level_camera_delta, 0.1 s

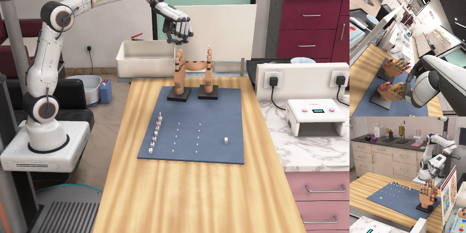R 6 583 1627, 4 97 -23, 95 -11 -30, 0, tips 25 56 154, 27 75 156, 9 64 89, -14 60 80, -31 59 73. Base. Camera 823, -1 50 87, 100 2 0

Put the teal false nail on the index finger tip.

R501507500500500500500t501510495i502490495m500499500r500500500l501500500 B500500500
